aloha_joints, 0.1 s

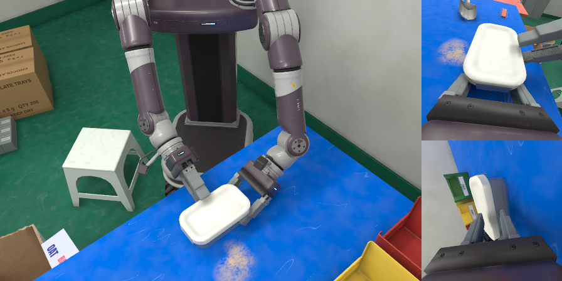R joints -20 69 34 41 135 30 119, 652 116 68, 62 61 -50, -35 -35 -87, 36. L joints 17 81 21 46 -85 -51 -143, 654 195 24, 61 -62 -50, -71 -70 -1, 77. Torso joints 655. Camera 1152 262 820, -67 -14 -73, -14 99 -6
[0.305, 1.420, 0.367, 0.795, -1.476, -0.887, -2.497, 0.82, -0.355, 1.208, 0.586, 0.722, 2.348, 0.527, 2.072, 0.38, 0.655]

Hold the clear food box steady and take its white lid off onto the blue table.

[0.305, 1.424, 0.364, 0.793, -1.478, -0.887, -2.492, 0.72, -0.361, 1.255, 0.546, 0.692, 2.335, 0.509, 2.095, 0.38, 0.655]
